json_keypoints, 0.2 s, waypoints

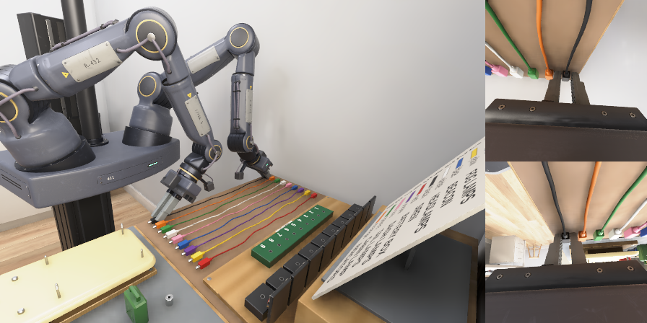R 312 -41 16, -17 -69 -70, 97 -24 0, 13. L 421 399 16, 17 69 -71, -97 24 0, 16. Base. Camera 760 -419 382, -45 83 -34, 86 50 7
{"right": {"points": [333.0, 41.5, 100.1, 296.5, -37.1, 15.6, 328.1, -45.1, 15.6]}, "left": {"points": [401.1, 316.5, 100.4, 403.9, 403.1, 15.5, 438.6, 394.7, 15.6]}, "base": [0.0, 0.0, 0.000]}

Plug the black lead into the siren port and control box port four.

{"right": {"points": [332.6, 41.0, 99.9, 302.1, -38.9, 15.1, 321.6, -43.8, 15.1]}, "left": {"points": [400.8, 316.7, 99.8, 411.3, 401.1, 14.5, 430.8, 396.3, 14.6]}, "base": [0.1, 0.1, 0.001]}
